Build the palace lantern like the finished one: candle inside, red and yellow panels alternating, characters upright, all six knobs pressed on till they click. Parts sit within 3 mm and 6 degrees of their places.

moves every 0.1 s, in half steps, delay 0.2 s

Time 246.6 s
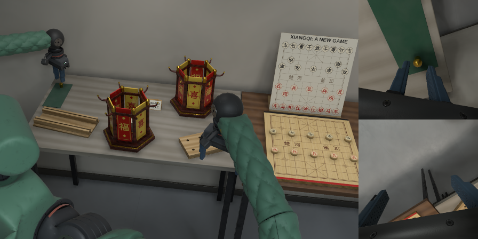C539 R543740497500600500414500551110e571722380 L373801694500600500421500562030e281727609

hold
hold
hold
L502496498
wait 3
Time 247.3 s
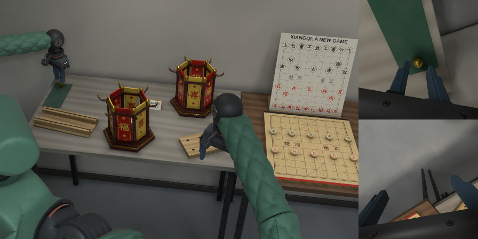C539 R543740497500600500414500551110e571722380 L373801694500600500421500562030e281727609

L498510498
L498520498
L498524500
L498522500
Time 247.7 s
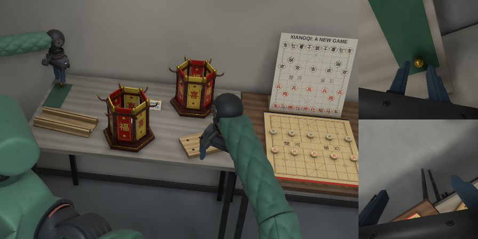C539 R543740497500600500414500551110e571722380 L373802694500600500421500562030e281728609

L498512498
L498502498
hold
L500496498500500500470
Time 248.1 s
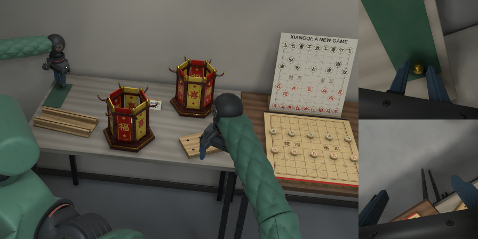C539 R543740497500600500414500551110e571722380 L373807694500600500421500562030e281730610

hold
hold
hold
hold
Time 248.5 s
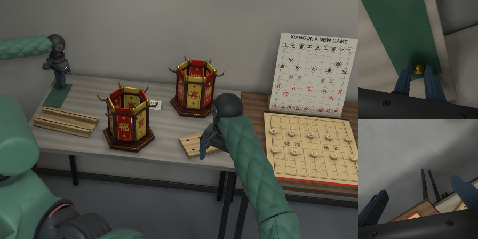C539 R543740497500600500414500551110e571722380 L373807694500600500421500562017e281730610

hold
L498478498e508490501
L503456492e506482499
L519434475e508476499
L536424456e510474500
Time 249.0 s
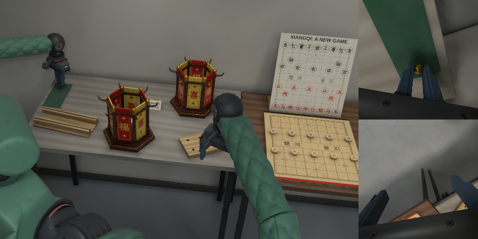C539 R543740497500600500414500551110e571722380 L373805694500600500421500562016e281729609

L549430440e510474500
L559442429500500500500e516476503
L562452426e519478505
L560454425e521478506
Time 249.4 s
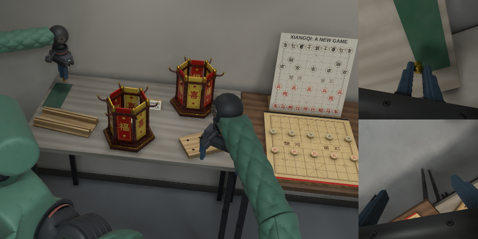C539 R543740497500600500414500551110e571722380 L382790684500600500421500562016e281723608

L562454424e529478509
L562456424e533476510
L562456424e533476510
L560454423e537474511
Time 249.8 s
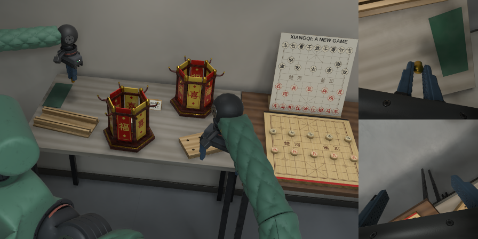C539 R543740497500600500414500551110e571722380 L396780667500600501421499562016e283718608

L562454424e541470509
L560456425e545470510
L562456426e547470510
L562454424e551470511
